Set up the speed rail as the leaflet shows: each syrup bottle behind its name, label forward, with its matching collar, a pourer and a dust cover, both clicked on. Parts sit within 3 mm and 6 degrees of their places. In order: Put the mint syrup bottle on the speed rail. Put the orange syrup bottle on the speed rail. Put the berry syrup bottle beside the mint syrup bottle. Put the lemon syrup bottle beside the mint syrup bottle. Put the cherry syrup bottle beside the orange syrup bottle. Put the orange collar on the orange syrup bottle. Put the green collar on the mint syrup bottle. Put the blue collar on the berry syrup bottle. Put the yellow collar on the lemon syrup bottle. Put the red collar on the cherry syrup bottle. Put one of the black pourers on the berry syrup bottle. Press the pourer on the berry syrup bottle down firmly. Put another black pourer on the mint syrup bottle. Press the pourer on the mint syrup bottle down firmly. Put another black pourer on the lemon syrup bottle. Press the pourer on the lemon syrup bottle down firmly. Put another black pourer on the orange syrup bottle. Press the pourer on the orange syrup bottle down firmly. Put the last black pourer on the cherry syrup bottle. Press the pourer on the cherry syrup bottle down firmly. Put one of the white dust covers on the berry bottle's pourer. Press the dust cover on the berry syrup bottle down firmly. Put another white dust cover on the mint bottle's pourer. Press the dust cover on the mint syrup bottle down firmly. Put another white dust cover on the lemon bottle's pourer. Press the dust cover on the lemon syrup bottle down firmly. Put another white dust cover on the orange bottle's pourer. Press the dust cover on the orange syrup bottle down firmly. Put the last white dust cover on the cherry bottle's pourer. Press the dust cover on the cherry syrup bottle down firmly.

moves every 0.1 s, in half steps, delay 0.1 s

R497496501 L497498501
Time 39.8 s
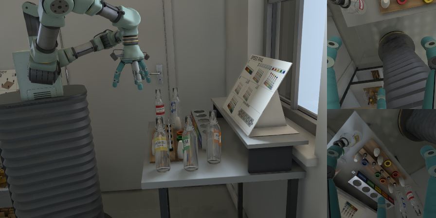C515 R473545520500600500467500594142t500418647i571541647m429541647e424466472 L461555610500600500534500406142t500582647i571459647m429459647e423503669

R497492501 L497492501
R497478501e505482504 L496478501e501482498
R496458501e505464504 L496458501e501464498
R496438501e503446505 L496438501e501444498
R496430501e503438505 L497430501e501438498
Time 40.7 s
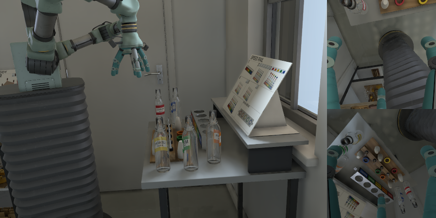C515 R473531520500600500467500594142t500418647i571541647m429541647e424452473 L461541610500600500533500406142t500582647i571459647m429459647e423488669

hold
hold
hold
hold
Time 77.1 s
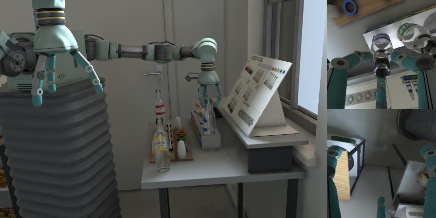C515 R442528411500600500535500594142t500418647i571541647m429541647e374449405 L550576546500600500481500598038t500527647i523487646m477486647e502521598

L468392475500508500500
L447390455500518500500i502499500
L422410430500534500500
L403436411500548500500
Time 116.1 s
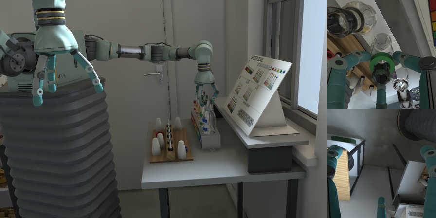C515 R442528411500600500535500594142t500418647i571541647m429541647e374449405 L549581568500600500600500497050t500534646i528484647m471483646e495524614

hold
hold
L497488501t500501500
L498472499
L493446496t500500501
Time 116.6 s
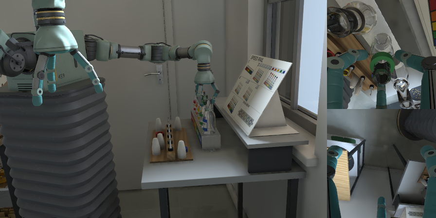C515 R442528411500600500535500594142t500418647i571541647m429541647e374449405 L549580568500600500600500497056t500536646i531482647m469482646e495523614

L485418487
L467404466500502500500t500499500
L443406437500504500500e513466481
L420426410500506500500
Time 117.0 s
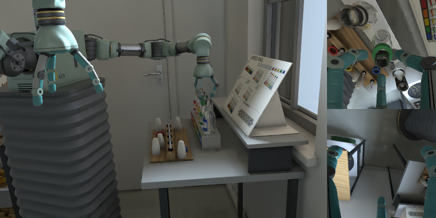C515 R442528411500600500535500594142t500418647i571541647m429541647e374449405 L547569565500600500600500496055t500535647i531482647m469482646e496517614

L402454388
L396488381500506500500
L395522379
L403560392499506502500
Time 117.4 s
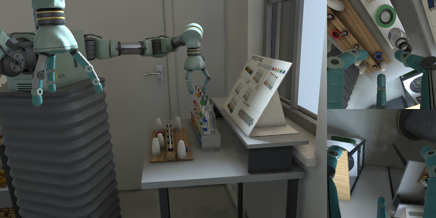C515 R442528411500600500535500594142t500418647i571541647m429541647e374449405 L533562548501600500600499493055t500535646i531482647m469482646e499518608

L418596410
L437626431499504502500
L455646451500504500500
L470654469
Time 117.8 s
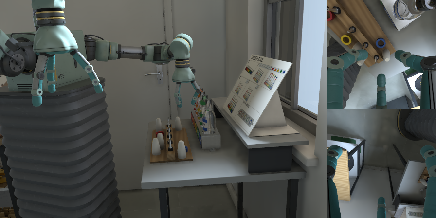C515 R442528410500600500535500594142t500418647i571541647m429541647e374449405 L521577534500600500600500491055t500535646i531482647m469482646e500530600

L480656483e478588482
L488644492
L492626497
L496600499
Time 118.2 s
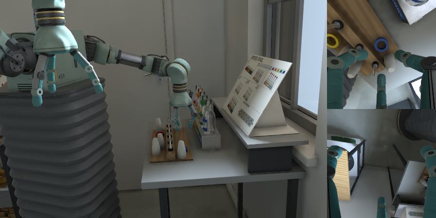C515 R442528411500600500535500594142t500418647i571541647m429541647e374449405 L518601530500600500599500490055t500535646i531482647m469482646e496543597

L496578501
L497552501
hold
hold
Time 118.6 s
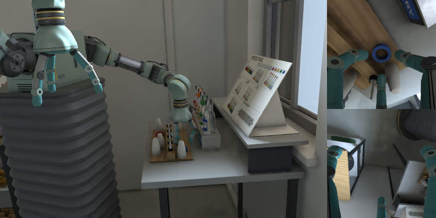C515 R442528411500600500535500594142t500418647i571541647m429541647e374449405 L517614530500600500599500490055t500535646i531482647m469482646e494549596

hold
hold
L497514501
L497530501e499506491
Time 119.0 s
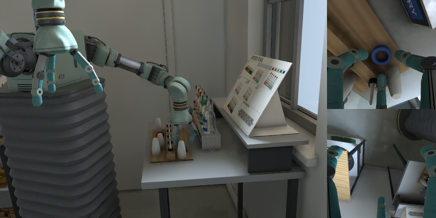C515 R442528411500600500535500594142t500418647i571541647m429541647e374449405 L517615530500600500599500490055t500535646i531482647m469482646e494549596

L497542501e497510491
L499542502
L499530502
hold
